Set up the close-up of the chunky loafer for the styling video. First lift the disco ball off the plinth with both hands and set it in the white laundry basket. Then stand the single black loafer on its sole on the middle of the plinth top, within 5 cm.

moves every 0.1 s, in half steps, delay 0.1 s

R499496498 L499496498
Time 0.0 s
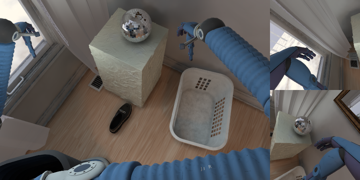C566 R550700392500600500474500597116t515473639i523611642m506611642r489611637e583605257 L375704400500600500526500403116t515527639i523389642m506389642r489389637e322738312

Rt506504502i501505499m500501500
Rt533524505i504521492m500514500r499506499
Rt563569493i508532485m500538493r496519496
Rt558605467i510536477m500550482r490541483
Rt527595459i509532472m500547471r488542476
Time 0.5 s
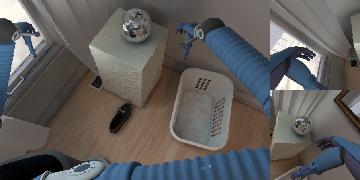C566 R550700392500600500474500597115t553500643i527632634m506629642r488620636e583605257 L375704400500600500526500403116t515527639i523389642m506389642r489389637e322738312

Rt500556471m500527477r490532475
Rt494519489
Rt494511494
Ri500499502m500498503
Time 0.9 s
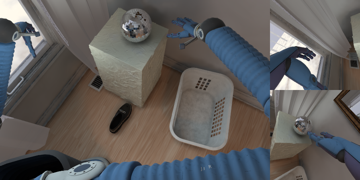C566 R550700392500600500474500597061t582594603i536663607m506676613r475666608e583605257 L375704400500600500526500403116t515527639i523389642m506389642r489389637e322738312

R500504492498502501500t497505497i499494507m500493508r501496505 L507498502499500498500e499494504
R504518484497508503500i499490511m500489513r501491510 L521502508500498494500e495486510
R507524481493514506500i498487513m499486514r502488513 L529504512498496488500e491484511
R507522481488518510500i498487512m499485513r502486513 L527506513499496484500e490486509
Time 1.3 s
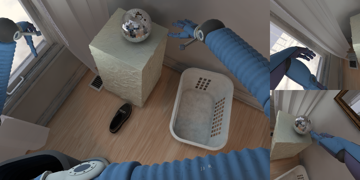C566 R551702391499600498476501597047t578601598i535658614m506670621r476662613e583605257 L377705401502600500527499404116t515527639i523389642m506389642r489389637e321736313

R507520481487524512500i499492507m500493506r501492507 L524504512498496480500e491490505
R509520481486528515500i499494505m500495504r501493506 L524506512497496476500e492494502
R508520479484528515500i500498501r500497503 L527504513498496473500e492496502
R510522478484528515500t498502499i500496503m500494504r500495504 L527506513498496473500e492498500
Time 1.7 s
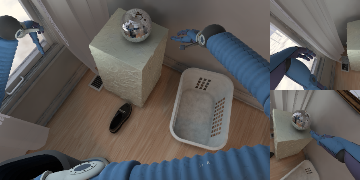C566 R552708387489599490493509599035t578601598i534645626m506657632r477649625e581602258 L384707404516599498529493405116t515527639i523389642m506389642r489388637e319734314

R511524480483528513500t500500499i500500501m500499501r500498502 L527506513498494473500e492498500
R511522480483528513500t501500500 L527506513499494475500e491498498
R508522479482528516500t501499501i500501499 L527506513499496475500e491498498
R508522479484530515500 L526504511498496473500e489498499
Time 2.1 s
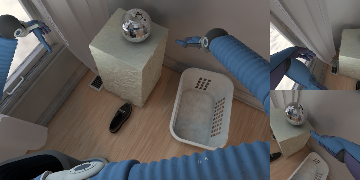C566 R554714382475595481512522597032t577601598i534644627m506654635r477645628e581601260 L391709408534594497531486406116t515527639i523389642m506389642r489388637e316733314

R510524478484530515500 L524506512498494473500e487498498
R510524476483528513500 L524504512498494473500e487498498
R508522479483528513500 L526502509498496473500e487496498
R508524477484528515500 L525504507499496475500e487498498
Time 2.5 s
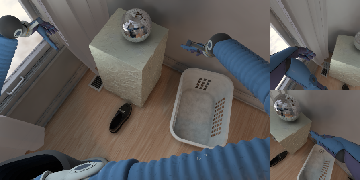C566 R555719378459588477529537588033t578601599i534644627m506654635r477645629e581601262 L398710411551586497531479407116t515527639i523389642m506389642r489388637e312733314

R510524476484528515500 L523502508499494475500e487498498
R510524478484528515500 L525500507498494473500e487498498
R508524479483528513500 L523500508498496473500e487496498
R506524477483528513500 L523500506496496474500e487498498
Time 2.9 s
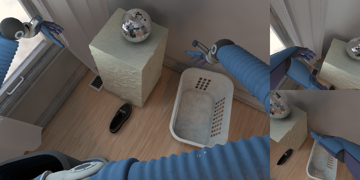C566 R557725373444580476541551575033t578601599i534644627m506654635r477645629e581603263 L405710413567575498529472409116t515527639i523389642m506389642r489388637e308732313

R508522477483530513500 L523498506496494474500e487498498
R508524477484530515500 L525498505499494475500e489498497
R508524477484528515500 L525498505499496475500e500506494
R507526475484528515500 L522500504498496473500e505512490
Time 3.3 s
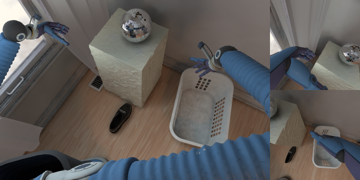C566 R558730369431570481550565557033t578601599i534644627m506654635r477645629e581604264 L411710415579561499527465410116t515527639i523389642m506389642r489388637e305732312

R506526477484528515500 L524500503498494473500e500510492
R506524477483528513500 L524498503499494475500e504512493
R505524475483528513500 L524498503497496476500e520524490
R505522475484528515500 L524498503496496474500e531532486
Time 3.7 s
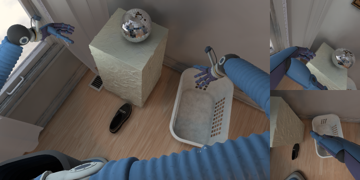C566 R559736365420559488552577537033t578601599i534644627m506654635r477645629e583607265 L417710416589545502523459412116t515527639i523389642m506389642r489388637e304734310

R505524475484528515500 L526498503498494473500e525526486
R506524477483528513500 L526500503499494475500e510514491
R505524475483528513500e515538495 L525498505499494475500e511512495
R505526475484528515500e518548484 L525502505496494474500e526524490
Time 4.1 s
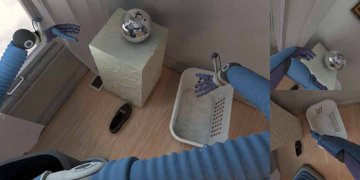C566 R560742361413549500548586516033t578601599i534644627m506654635r477645629e583609266 L423709418596528504517453413116t515527639i523389642m506389642r489388637e308739307

R505524475486526515500e518546484 L530500503497496476500
R505526474486522510500e514536490 L533498505499496482500
R503524476490514507500e511532495 L529498508500498487500
R502524479495508504500e511534495 L529500506
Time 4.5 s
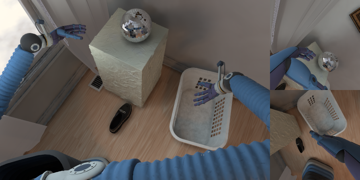C566 R561747356409541512541591497033t578601599i534644627m506654635r477645629e587616261 L430709419599512507512449415116t515527639i523389642m506389642r489388637e313743305

R502514485e509528495 L518498505
Re506518498 L509496502499498498500
hold
R499496496
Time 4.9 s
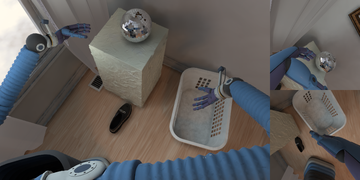C566 R561751354409539514539592494033t578601599i534644627m506654635r477645629e588620259 L434710421599508508511448415116t515527639i523389642m506389642r489388637e318744305

hold
hold
L497494497
R498492499 L496492495
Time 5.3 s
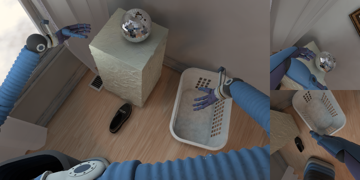C566 R561751353409539514539592494033t578601599i534644627m506654635r477645629e588620259 L434710421599508508511448415116t515527639i523389642m506389642r489388637e318744305

hold
hold
hold
hold
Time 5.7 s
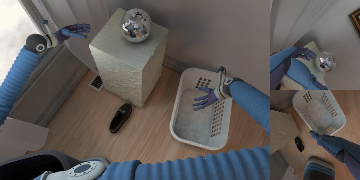C566 R561751353409540514539592494033t578601599i534644627m506654635r477645629e588620259 L434709421599508508511448415116t515527639i523389642m506389642r489388637e318744305

L498494499
R499498498
R499502498
R499506498e502520508 Le507508508
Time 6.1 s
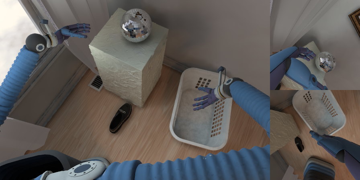C566 R561751353409540514539592494033t578601599i534644627m506654635r477645629e588620259 L434709421599508508511448415116t515527639i523389642m506389642r489388637e317744305

R499510498e500524506 L499494498e506512513
R497514497e500528506 Le506516513
R498512499e500526506 Le506514515
R499518496e499530511 Le506516515
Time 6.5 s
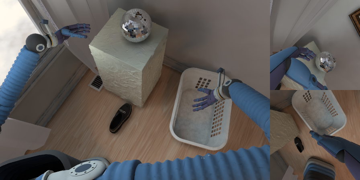C566 R561755353409540514539592494033t578601599i534644627m506654635r477645629e588623259 L434709421599508508511448415116t515527639i523389642m506389642r489388637e318748307

R499524498e499536511 L499494496e505520517
R499526498e499538511 Le506522519
R499528498e499540511 Le506526521
R499530498500500500500e497542511 Le507526523
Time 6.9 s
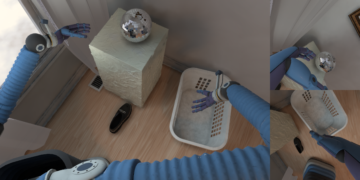C566 R561760353409540514539592494033t578601599i534644627m506654635r477645629e587628260 L434709421599508508511448415116t515527639i523389642m506389642r489388637e318751310

R499532498e498544513 L499492496e507528525
R498534499e498546513 Le508528527
R498536499e498548513 L499492498e508530527
R499540498500500500500e498548513 Le508530529
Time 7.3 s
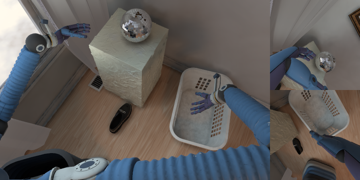C566 R561768353409540514539592493033t578601599i534644627m506654635r477645629e586635261 L434709421599508508511448415116t515527639i523389642m506389642r489388637e318758314

R501540498e496548516 Le510530528
R499540498e498550515 Le510530528
R499542498e498550513 Le510530528
R499542496e498552515 Le510530528
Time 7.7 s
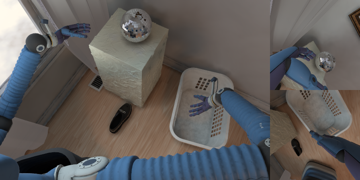C566 R561778353409540514539592493033t578601599i534644627m506654635r477645629e585643263 L434709421599509508511448415116t515527639i523389642m506389642r489388637e319764320

R498540499e496548516 Le510530528
R498538499e496548514 Le511528530
R499538498e496550514 Le511530530
R499536498e495548512 Le510530530
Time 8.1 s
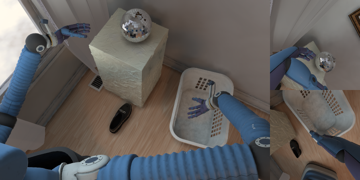C566 R561788353409540514539592493033t578601599i534644627m506654635r477645629e584652265 L434709421599509508511448415116t515527639i523389642m506389642r489388637e320771326

R499536498e495548514 Le510530530
R499536498e495548514 Le510528530
R499536498e495548514 Le512528530
R500532500e495548512 L499496496e512528530
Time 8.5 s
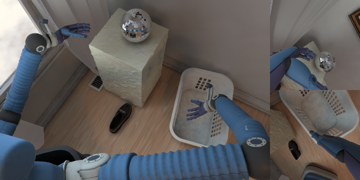C566 R561797353409540514539592493033t578601599i534644627m506654635r477645629e582660266 L434709421599508508511448415116t515527639i523389642m506389642r489388637e321777332

R499530498e494546510 Le512528530
R499528498e494544510 Le512528530
R498526499e492542510 L500496498e512526530
R498522500e494538510 Le511522526
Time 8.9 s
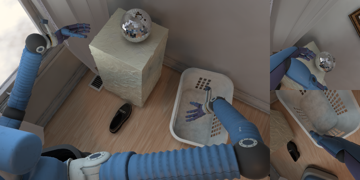C566 R561805353409540514539592493033t578601599i534644627m506654635r477645629e580667267 L434709421599508508511448415116t515527639i523389642m506389642r489388637e323783339

R500518500e498534509 Le509518520
R500514500e502530508 Le508512515
R500514498e502528510 L498500499e506514509
R500510498e502526508 Le506514507
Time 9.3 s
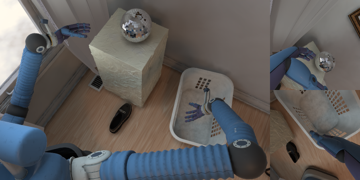C566 R561810353409540514539592493033t578601599i534644627m506654635r477645629e578673267 L434708421599508508511449415116t515527639i523389642m506389642r489388637e325787344

R500506498 L498502499
hold
R500498500502500500500
hold
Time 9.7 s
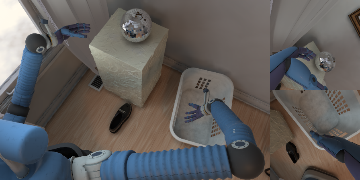C566 R561811353409539514539592493033t578601599i534644627m506654635r477645629e578674267 L434708421599508508511449415116t515527639i523389642m506389642r489388637e325787345

hold
hold
hold
R500516498e513536501
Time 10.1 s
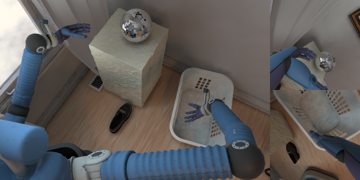C566 R561812353409539514539592494033t578601599i534644627m506654635r477645629e578675267 L434709421599508508511448415116t515527639i523389642m506389642r489388637e325787345

R501540498e522560499
R505564497e529580501
R508574498e528580514
R505588497500498500500
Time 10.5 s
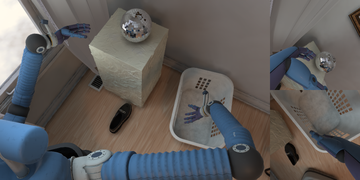C566 R562820353409539514539592494033t578601599i534644627m506654635r477645629e582684265 L434709421599508508511448415116t515527639i523389642m506389642r489388637e325788345

R505594497
R505596497
R508596498
R508596498
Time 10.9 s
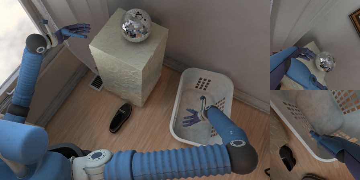C566 R563840353409539513538592495033t578601599i534644627m506654635r477645629e586698272 L434709421599508508511448415116t515527639i523389642m506389642r489388637e325788345

R505596497
R495594495
R482584494
R466556494
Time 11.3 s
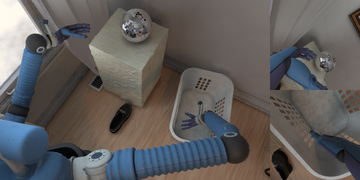C566 R564862353409539513538592495033t578601599i534644627m506654635r477645629e587713283 L434709421599508508511448415116t515527639i523389642m506389642r489388637e325788345

R455528494
R457508494
R461500493
R467496491
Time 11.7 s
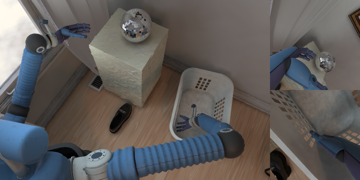C566 R556870352409539513539592495033t578601599i534644627m506654635r477645629e587718287 L434709421599508508511448415116t515527639i523389642m506389642r489388637e325788345

R469496491
R465496490
R456496486500502502500r498496502
R442498481499504504500r497495503
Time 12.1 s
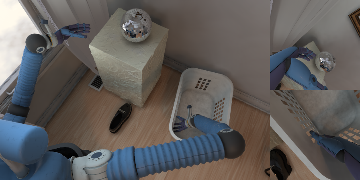C566 R550870350410541513540591495034t578601599i534644627m507656633r480649626e587716286 L434709421599508508511448415116t515527639i523389642m506389642r489388637e325788345

R435498478499506504500m498497502r497494503 L500496498
R431496479499506504500r496495503
R431496479499506502500r497495503
R433496477499506502500m499498502r497496503
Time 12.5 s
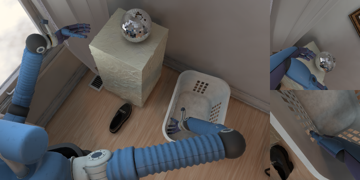C566 R536870346410540516540592494033t578601599i534644627m506655634r478646627e586715287 L434709421599508508511448415116t515527639i523389642m506389642r489388637e325788345

R433496479499506504500
R433498479499506504500r498496503
R433498479m499498501
R431496479499506502500
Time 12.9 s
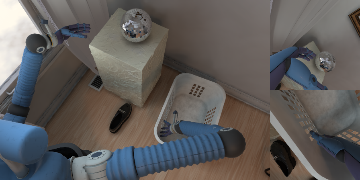C566 R524870342410540519539592493033t578601599i534644627m506654635r478644629e586715287 L434709421599508508511448415116t515527639i523389642m506389642r489388637e325788345

R431496479499506502500
R433496477499506502500r498498502
R435496478499506502500
R447498484
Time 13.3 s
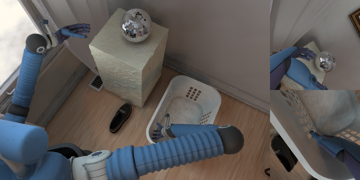C566 R511870338411540522540591492033t578601599i534644627m506654635r478644629e586716291 L434709421599508508511448415116t515527639i523389642m506389642r489388637e325788345

R460498489r498498501
R465496492499504504500
R465498490m498498501
R463498490r496498501
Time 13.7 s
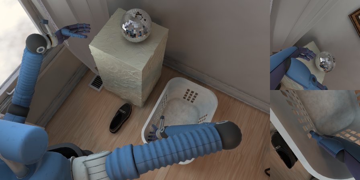C566 R504870335412541523540591491033t578601599i534644627m506654634r479645629e585716295 L434709421599508508511448415116t515527639i523389642m506389642r489388637e325788345

R466498494497504503500
R466498496
R466498494m498498502r496497502
R463498492
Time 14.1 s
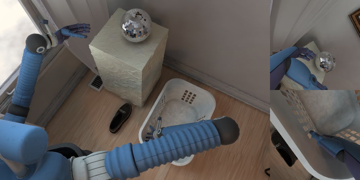C566 R499870334412541524540591491033t578601599i534644627m506655634r479646628e583716300 L434709421599508508511448415116t515527639i523389642m506389642r489388637e325788345

R466498494m498497503
R470498495r496497502
R474498496
Rm499496503
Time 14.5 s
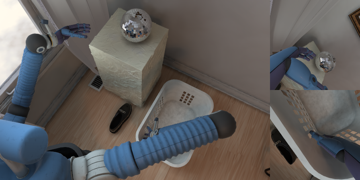C566 R494870333412541524540591490033t578601599i534644627m505655634r478645628e581716306 L434709421599508508511448415116t515527639i523389642m506389642r489388637e325788345

R489498498r496497502
Rr497497501
hold
Rm501497502
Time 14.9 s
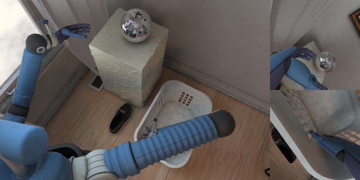C566 R493870332412541524539591490033t578601599i534644627m504654635r476644629e581717307 L434709421599508508511448415116t515527639i523389642m506389642r489388637e325788345

R496498501
Rm501498501r499499501
Rr499500500
Rr500501500
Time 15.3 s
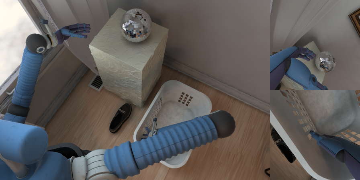C566 R492870332412540524539592489032t578601599i534644627m505653636r476643630e581717306 L434709421599508508511448415116t515527639i523389642m506389642r489388637e325788345

Rm501499500
hold
Rm501500500r501500499 Lt505497501i501497499m500499500
Rm501500500r501501499 Lt530480504i504482494m500488500r499496500
Rm501500500 Lt561436495i507471487m500465494r496481496
Rm500501500 Lt560398470i511458472m500447480r492465487
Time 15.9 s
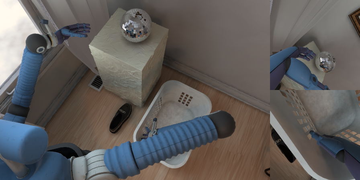C566 R492870332412540525538592489032t578601599i534644627m506653635r477645629e581718306 L434709421599508508511448415116t536515642i526377639m506381642r489385637e325788345

Lt530401459i509471477m500452473r489459478
Rm500501500r501500500 Li506481481m500474480r490467475
Li502491489m500489488
Lt494489494r497492491
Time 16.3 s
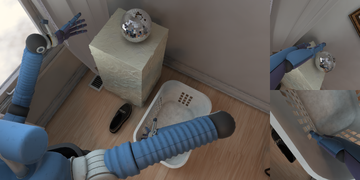C566 R492870332412540525538592489033t578601599i534644627m506654635r478645628e581718306 L434709421599508508511448415059t582407603i536340611m506326616r476338612e325788345

hold
R504494499 L500496498i499506508m500505506r501506508
R510492500 L504498499t499499499m500506508r501506508
R515488501 L506498501r501505506e499496504
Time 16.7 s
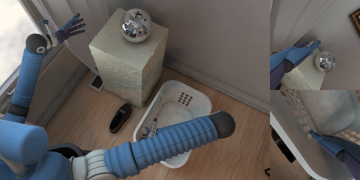C566 R492870332412540525538592489033t578601599i534644627m506654635r478645628e581718306 L434709421599508508511448415053t578399599i536337608m506324613r475335609e325788345

R516488500 L509498502i500501501m500500499r500499498e495494505
R516488500 L507498503t498499499i499503504m500502502r500502502e497494503
R516488500 L507496503t496497499i499507507m500507507r501508508e499494502
R515482501 L511498502t494495498i499508507m500510511r501510510e499492502
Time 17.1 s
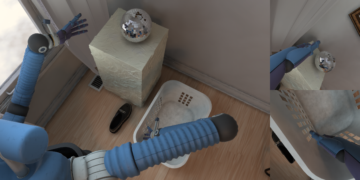C566 R496869333412540525538592489033t578601599i534644627m506654635r478645628e583715302 L436710422599508508511448415048t577399598i536342615m506328619r476339613e324786346

R515476501 L513500503t502501501i501497496m500500499r500499498e497490505
R513470501 L513498503500500500500t504503501e495488505
R512470499e508488465 L513500503498500500500e495488505
R512470499e508488465 L515500503e497488505
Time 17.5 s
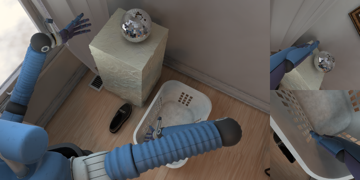C566 R499864333412540525538592489033t578601599i534644627m506654635r478645628e584711297 L439710423599508508511448415044t576398598i536344616m506332622r476342617e323784347

R511450502e503468469 L524498505e492476510
R504418499e496436466 L539500509498500499500e483456516
R500396498e492418457 L550504513e480442521
R498388500e488414449 L553506514496498499500e483434523
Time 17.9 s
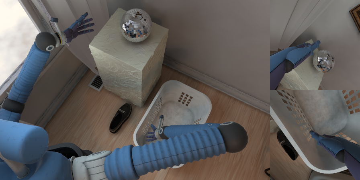C566 R501854333412540525538592489033t578601599i534644627m506654635r478645628e584701289 L445711424599508507511447416047t577399598i536342614m506331620r476341615e320778349

R499390504502500500500e484416448 L551510517e487432522
R501392512e480418449 L550510521496500501500e491430523
R504394524503502497500e475422455 L542512523496500501500e496436519
R505396538507504494500e471424464 L532514523e497446513
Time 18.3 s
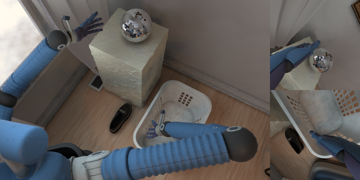C566 R501831334412540525539591489033t578601599i534644627m506654635r478645628e579680279 L456714428599508508511445417047t578399598i536342614m506331620r476341615e316763354

R507400548508504492500 L519510518e500462508
R506404552506502492500 L509506514500498500500e507486504
R507408558507502494500 L506504509e513502503
R506410562507504494500 L503498503e511502502
